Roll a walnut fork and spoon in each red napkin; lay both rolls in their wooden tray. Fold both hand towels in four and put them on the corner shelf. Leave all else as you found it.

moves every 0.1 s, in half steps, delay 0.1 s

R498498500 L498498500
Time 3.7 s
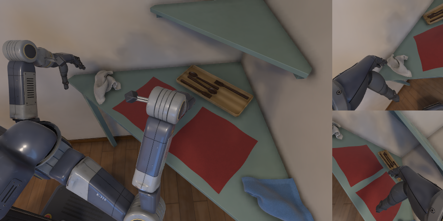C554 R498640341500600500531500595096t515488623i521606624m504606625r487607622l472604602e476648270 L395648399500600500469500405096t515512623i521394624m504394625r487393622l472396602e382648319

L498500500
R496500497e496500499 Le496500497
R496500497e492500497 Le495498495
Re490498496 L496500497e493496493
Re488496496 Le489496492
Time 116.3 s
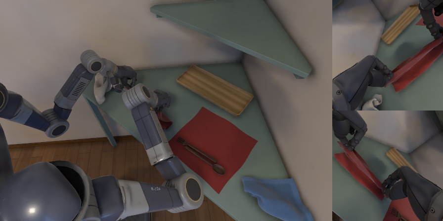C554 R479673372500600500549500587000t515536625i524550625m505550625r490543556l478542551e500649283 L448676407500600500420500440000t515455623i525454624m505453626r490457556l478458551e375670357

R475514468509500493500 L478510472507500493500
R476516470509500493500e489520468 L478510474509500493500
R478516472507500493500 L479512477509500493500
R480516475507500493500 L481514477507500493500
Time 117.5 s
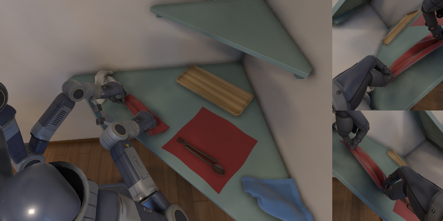C554 R468684358515598516547479586000t515536625i524550625m505550625r490543556l478542551e491661263 L437685394515598516421521442000t515455623i525454624m505453626r490457556l478458551e361673319

R484524483507500493500e507494483 L486520486507500493500
R486524486507500495500 L488520486507500493500
R493514491505500497500 L493512491
R497504495
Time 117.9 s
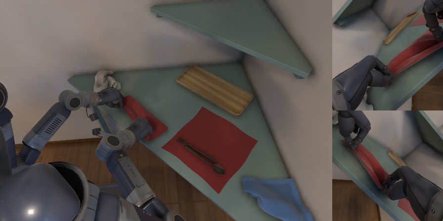C554 R464690354520595523545470584000t515536625i524550625m505550625r490543556l478542551e492660259 L435690391520595522423529444000t515455623i525454624m505453626r490457556l478458551e358669307

R498500498
hold
hold
R499502496t502521492i497490496m500492496r500500501 L497502495t502485493i496507497m500510494
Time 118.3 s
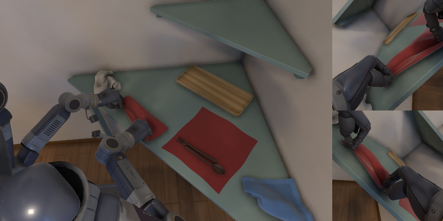C554 R464690354520595523545470584000t515536625i524550625m505550625r490543556l478542551e492660259 L434690391521595522423530444000t515455623i525454624m505453626r490457556l478458551e358669307

R497504495t501512496i499498499m501500498r500498503l500500502 L495504495502498500500t501495497i498500499m501500497r500500503l500501501
R495504495t500500499i500508500m501509500r500497506l501497505 L493502495t500509500i499489501m501489499r500501504l501502505
R493500493t500495500i500508499m501512501r500498509l501497507 L493500493500500500500t499513501i500483502m500486501r500502508l501502508
R493496493t500492500i500513499m501512501r500499507l501498506 L495498493t500514502i500487501m500487501
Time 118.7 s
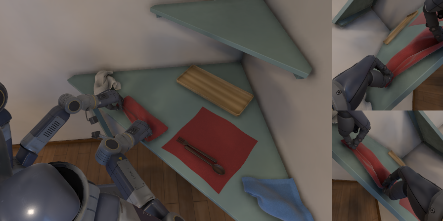C554 R464691354520595523545470584000t515537624i524551626m506551624r490542557l478542552e492660259 L434691390520595523423530444000t515456623i524453625m506453625r490457557l478459552e357668305

R495492493t500494501i500509500m500506501 L495492493i500491500m500492501l500501504
R495480495495500503500i500505501m500502500r500500502l500500502 L495480495495500503500t500503500r500501503
R496470497491502507500 L497470495493500509500r500500502
R496470499491502509500 L498470498491500509500r500500501
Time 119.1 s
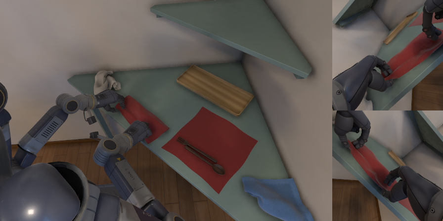C554 R463689352519596522545471584018t515531624i524563625m506563625r490540565l479539559e492660259 L433689389519596522423528443017t515469624i524438626m506437626r490459565l479461559e357668305

R500474500491500509500t500497500i500503500m500503500 L500476500491500509500t500503500i500497499m500497499
R502480502493498509500t500489500i500511500m500511500 L502480502491502507500t500512501i500489500m500489500
R503486505494498511500 L504484503489504504500m500489500
R504490511494498511500 L510488504489506504500t500509500m500492500
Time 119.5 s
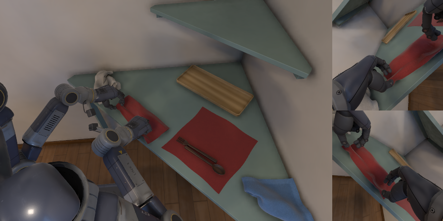C554 R463684352514598516547480586020t515529625i524565626m506565625r490540566l479539559e489662261 L433684388514598516421521442019t515470624i524436625m506436625r490459566l479461559e360672314

R507490517496496510500 L513490506489508504500
R513490522496496510500 L519490509490508502500
R516490527496496510500 L520490511490506502500
R517492533496496510500 L526490512489506504500
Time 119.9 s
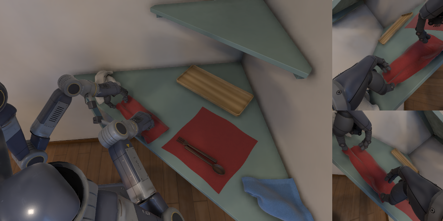C554 R464682356504599512546488588039t515520625i524574626m506574625r490540566l479539559e489662264 L436682390511599506418513445040t515481624i524426626m506426625r490459566l479461559e363674325

R520492538496498510500 L530492513489506504500
R521494544494498511500 L534494515490506502500
R523496548496496512500 L538494518490508502500
R526496551496496510500 L541496521490508502500
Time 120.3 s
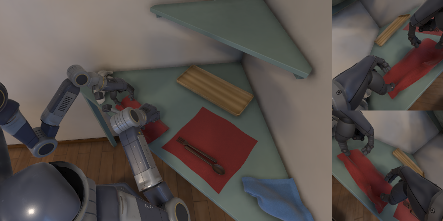C554 R468680363497600508545494589039t515520625i524574626m506574625r490540566l479539559e492660271 L441680392508600498415506447040t515481624i524426626m506426625r490459566l479461559e368674340

R527496549496496510500e524472538 L539496520490506502500
R515496531 L524496512e512490542
hold
R498498498 L498498498500500500500
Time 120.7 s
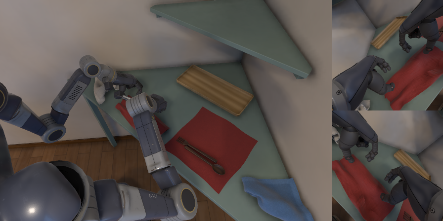C554 R473680374489599505543500590039t515520625i524574626m506574625r490540566l479539559e496655278 L450679397506599490412500452040t515481624i524426626m506426625r490459566l479461559e372672352

hold
L498500498
hold
hold
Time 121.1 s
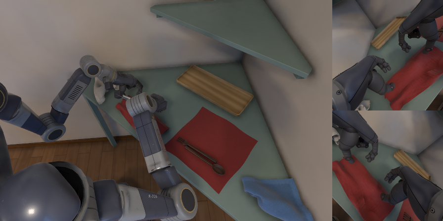C554 R473680374489599505543500590039t515520625i524574626m506574625r490540566l479539559e496655278 L450679396506599490412500452040t515481624i524426626m506426625r490459566l479461559e372672353

hold
L498500498
hold
L500500500
hold
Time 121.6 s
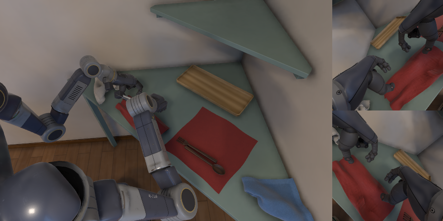C554 R473680374489599505543500590039t515520625i524574626m506574625r490540566l479539559e496655278 L450680396506599490412500452040t515481624i524426626m506426625r490459566l479461559e372672352

hold
R498502500t500496500i500504500m500504500 L498502498t500501500i500498500m500498500
R496506501 L500506498
R496508501 L502508500
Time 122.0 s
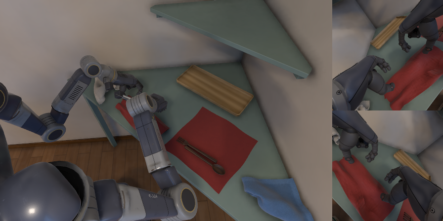C554 R473680374489599505543500590041t515519625i524575626m506575625r490540566l479539559e496655278 L450680397506599490412500452040t515481624i524426626m506426625r490459566l479461559e372672352

R498510502500498502500 L504508501t500501500
R498510502 L504510499498502500500
R498510502502498500500 L502510498
R498510502 L502510500
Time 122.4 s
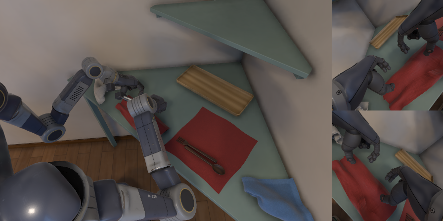C554 R473682375488599505542501591047t515516625i524578626m506578625r490540566l479539559e495656278 L451682397506599489412500452043t515482624i524424626m506424625r490459566l479461559e372672352

R498508502500498500500 L502510498500500498500
R497508504 L502510498
R497510504502498500500 L502510500
R498510502 L502508500
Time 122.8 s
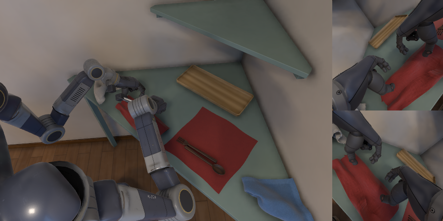C554 R472684376488599505540500591047t515516625i524578626m506578625r490540566l479539559e495656278 L452685397506599489412500453043t515482624i524424626m506424625r490459566l479461559e372672351

R498510500500498502500 L502508498498502500500
R498510500500498502500 L500510498
R498510502502498500500 L500510500
R498510502502498500500 L500510500
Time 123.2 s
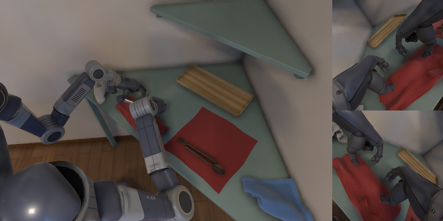C554 R472687376487599505539500592047t515516625i524578626m506578625r490540566l479539559e494657277 L452687397506599488412500453043t515482624i524424626m506424625r490459566l479461559e372672351

R498510498 L500510500
R498510498 L500510498
R498510498 L498510498
R498510498 L498510498
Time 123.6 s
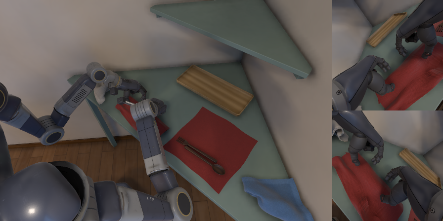C554 R472689376487599506538500592047t515516625i524578626m506578625r490540566l479539559e493658276 L453689397506599488412500453043t515482624i524424626m506424625r490459566l479461559e371673350

R500510500 L498510500
R500510500 L500510500
R498510500 L500510500
R498508498e504496501 L498508498
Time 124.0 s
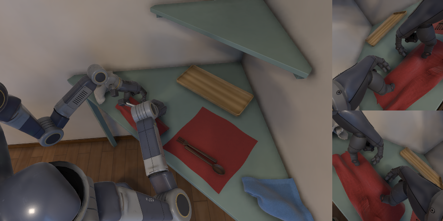C554 R472692376487599506538500592047t515516625i524578626m506578625r490540566l479539559e492659275 L453692397506599488412500453043t515482624i524424626m506424625r490459566l479461559e371673349

R498506498e506496501 L498508498
R500504498e502498500
Re500500502
hold
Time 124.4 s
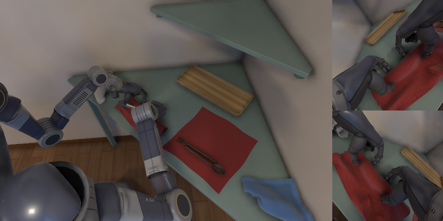C554 R472694376487599506538500592047t515516625i524578626m506578625r490540566l479539559e492659275 L453694397506599488412500453043t515482624i524424626m506424625r490459566l479461559e371673348

hold
hold
hold
hold
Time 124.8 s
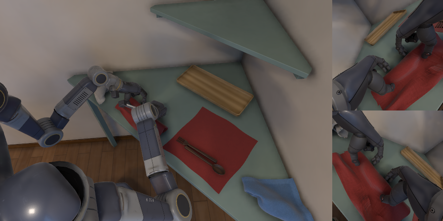C554 R472694376487599506538500592047t515516625i524578626m506578625r490540566l479539559e492659275 L453694397506599488412500453043t515482624i524424626m506424625r490459566l479461559e371673348

hold
Rt499500499
hold
hold
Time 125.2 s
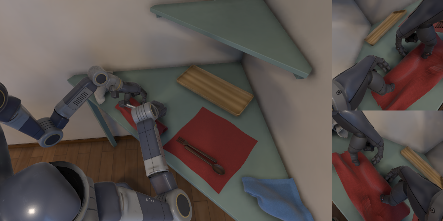C554 R472694376487599506538500592047t515516624i524578626m506578625r490540566l479539559e492659275 L453694397506599488412500453043t515482624i524424626m506424625r490459566l479461559e371673348

Lt500500501
Rt500500501
hold
Rt500505501i500494500m500495500 L498502498t500494500i500506500m500505500
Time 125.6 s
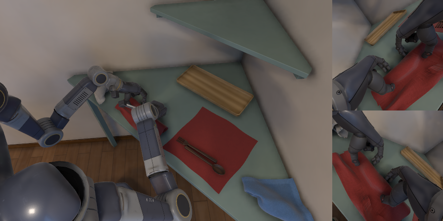C554 R472694376487599506538500592047t515516624i524578626m506578625r490540566l479539559e492659275 L453694397506599488412500453043t515482625i524424626m506424625r490459566l479461559e371673348

Lt500493499
Rt500505500m500495500 Lt500493499i500506500m500505500
Rt500505500i500494500m500495500 Lt500494500i500506500m500505500
Rt500505500i500494500m500495500 L500500500t500496500i500506500m500505500
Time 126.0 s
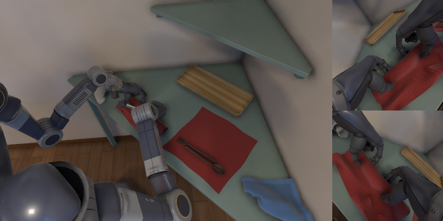C554 R472694376487599506538500592038t515520625i524572626m506573625r490540566l479539559e492659275 L453694397506599488412500453033t515477624i524430626m506429625r490459566l479461559e371673348

Rt500505500i500494500m500495500 Lt500496500i500506500m500505500
Rt500506500i500493500m500495500 Lt500494500i499507500m500505500
Rt500506500i500494500m500495500 L500500498500500498500i499507500m500505500
Rt500507499i500493499m500495500 Lt500494499i500507499m500505500
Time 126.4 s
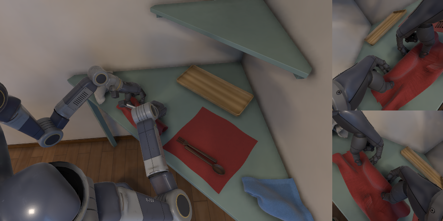C554 R472694376487599506538500592028t515524625i524566626m506567625r490540566l479539559e492659275 L453694397506599488412500453025t515475625i524436626m506434625r490459566l479461559e371673348

R498502500t500508499i500492499m500495500 Lt500493499i500508499m500505500
Ri500493499m500495500 Lt500492499i500508499m500505500
Rt500502500i500493500m500495500 Lt500498500m500505500
Rt500502499i499498499m500495500 Li499502499m500505500
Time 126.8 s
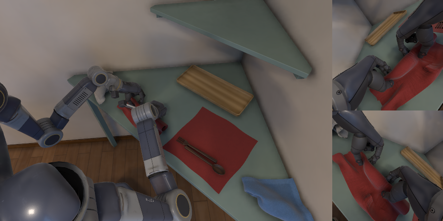C554 R472694376487599506538500592020t515527625i524562626m506562625r490540566l479539559e492659275 L453693397507599488412500453017t515472625i525441626m506440625r490459566l479461559e371673348

Rm500495500 Lt500498499m500505500
Rm500494500 L498504500m500505500
Rm500494500 Lm500506500
Rm500494500 Lm500506500
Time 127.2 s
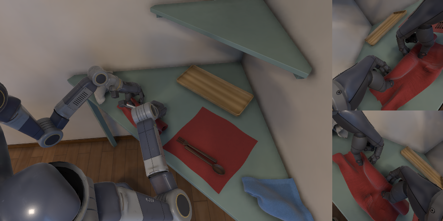C554 R472694376487599506538500592017t516527625i524561626m506556626r490540566l479539559e492659275 L453693397507599488412500453014t515473625i524441626m506446626r490459566l479461559e371673348

Rm500494500 Lm500504499
Ri500499500m500496500 Lt499491498i499505498m499504497
R498502498t499508499i500496499m500497498r500500499 Lt500486497i499507498m499505496r500500497l501499498
Rt500514497i499494498m499495496r500500497l500500498 L498502498t500482496i498509497m499506496
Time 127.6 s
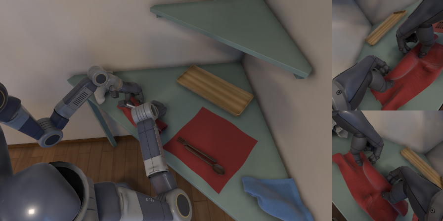C554 R472693377487599506538499592015t516526625i524561626m507551627r490540566l479539559e492659275 L453694397507599488412500453013t516474625i524442626m507449626r490459566l479461559e371673348

Rt500518496i499492498m499493496l501500497 Lr500500497l501500497
Rm499492496r500500497 Lr500500497l500500497
Rr500500497l501501497
Rr500500497 Lm499507496r500500497l500500498
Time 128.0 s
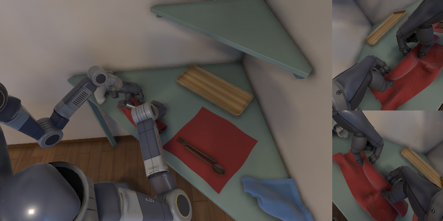C554 R472694376487599506538500592013t517528625i524560626m506552626r490540564l479539557e492659275 L453693397507599488412500453011t516472625i523443626m506449626r490460563l479461557e371673348

Rr500500497l500500498 Lr500500497l501499498
Rr500500497l500500498 Ll501499498
Rl500500498 Lr500499497l500499498
Ri498492497r500501497l500501498 Ll500500498
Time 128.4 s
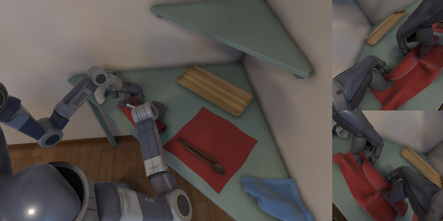C554 R472694376487599506538500592013t518528625i524560626m506552626r490540560l479540555e492659275 L453693397507599488412500453011t516472625i523443626m506449625r490460559l479460554e371673348

Rl500501498 Ll500499498
Lr499499499l500499499
Rr499501499l500501499
R500498500l500501499 L498500500r499499499
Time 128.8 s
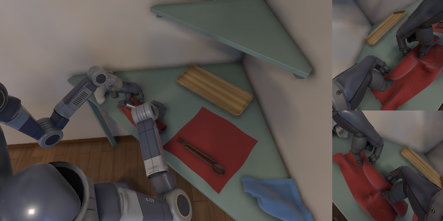C554 R472694376487599506538500592013t518528625i523560625m506551626r490541557l479541552e492659275 L453693397507599488412500453011t517472625i523443626m505449625r490459557l479459551e371673348

R500494500r500501499 L500496500r500498499
R500488500r500502499 L500490502
R502484500m499492496 L500486502m500507497
R502482502t498515496 L501482504
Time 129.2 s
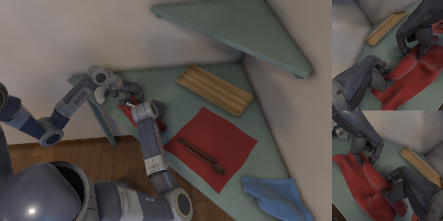C554 R472692377487599506538500592010t518530625i523559625m506550626r490543556l478542551e493658276 L453692397507599488412500453009t517471625i523443625m505450624r490457556l478458551e371673348

R503480505 L503480505
R505478505 L505478505m500506497
R505476505 L505476505t500484496i499508498
R505474505t498513497 L505472507
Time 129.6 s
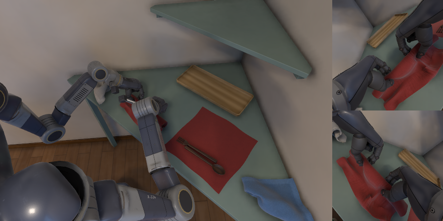C554 R473688378487599506538500592009t518530625i523558625m506550626r490543556l478542551e494657278 L454689398507599488412500453009t517470625i523444625m506450625r490457556l478458551e372672351

R509468509t498514495 L509468509m499507497
R512462514i500493498m500492496 L512464514t499483495i499509497
R516458517t498515495 L516458517
R519458521t498515496 L519456521
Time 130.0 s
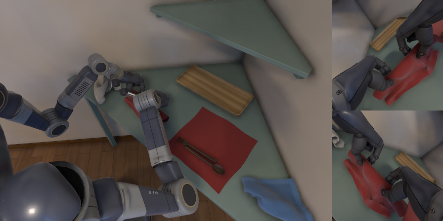C554 R475682380487599506538500592009t518530625i523558625m506550626r490543556l478542551e497654281 L456682401507599488412500453008t517471625i524444626m506451625r490457556l478458551e375670357

R521456523e522464530 L521456523m500507497
R521460523 L521460523
R521466523 L521466523
R521474523 L521474523
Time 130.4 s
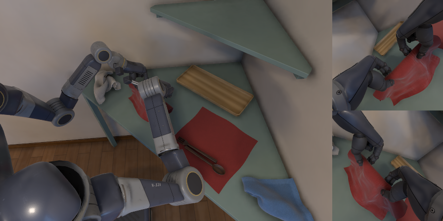C554 R480672386487599506538500592009t519529625i524557625m507550625r490543556l478542551e501647287 L461672407507599488412500453008t517471625i524445626m507451626r490457556l478458551e380666366

R523478524 L523480524i498509497m498507496
R522482526 L522482526
R524484526 L522484526
R524486528 L524486528
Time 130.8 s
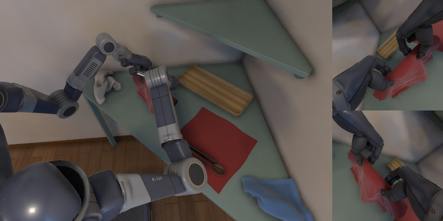C554 R486668392487599506538500592009t519529625i524557625m507550625r490543556l478542551e502642292 L466668413507599488412500453008t517471625i524445626m506451625r490457556l478458551e385661373

R526486528 L526488528t499482495
R528488529t497513497i499495499m499494498 L526490528
R526494530t497509498i499497500m499496499 L526494530
R519496521r500499501l501500501 L519496521
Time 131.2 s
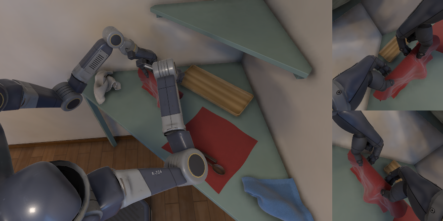C554 R492665399487599506538500592009t519529625i524558625m507550626r490543556l478542551e503638297 L472665419507599488412500453008t517471625i524445626m506451625r490457556l478458551e389656378

Ri499496499m499495498r500499502l501499502 L507496507
Rt497510498
hold
Ri499495498m499494497r500500501
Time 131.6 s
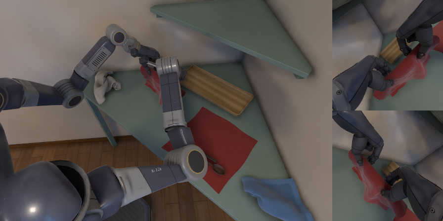C554 R493665401487599506538500592010t519529625i524558626m507550626r490542558l479541552e503637299 L474665422507599488412500453008t517471625i524445626m506451625r490457556l478458551e391653380

Rt497512497i499494498
Rt497508498i500497499m500497498r500498508l500498507
Rt497512497i499495499m500495498r500498506l500498505
Rt498516496i499493498m499493497r500499501l500500502
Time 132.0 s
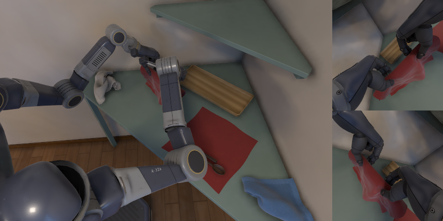C554 R493665401487599506538500592009t519529625i524557626m506549626r490542560l479540554e503637299 L474665422507599488412500453008t517471625i524445626m506451625r490457556l478458551e391653380

Rt498518495m499492496l501501497
Rt498519494i499492497m499491495
Rr500500497l501501498
Rl500500498
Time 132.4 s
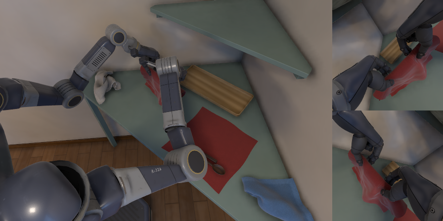C554 R493665401487599506538500592009t519530625i524557626m507550626r490541561l479540555e503637299 L474665422507599488412500453008t517471625i524445626m506451625r490457556l478458551e391653380

Ri498492497r500501497l500500498
Rr500501497l500500498
Rl500501498
Rr499501498
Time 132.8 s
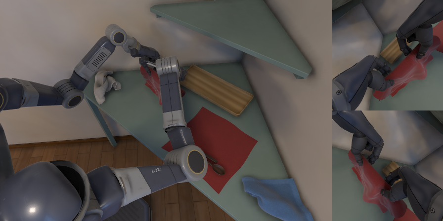C554 R493665401487599506538500592009t519530625i524557626m507549626r490541557l479540552e503637299 L474665422507599488412500453008t517471625i524445626m506451625r490457556l478458551e391653380

hold
Rr499501499l500501499
Rr500501499
R495500495 L495502493
R491504491e505500495 L492506489
R488506486t497515496i499494498m499493497 L488508486
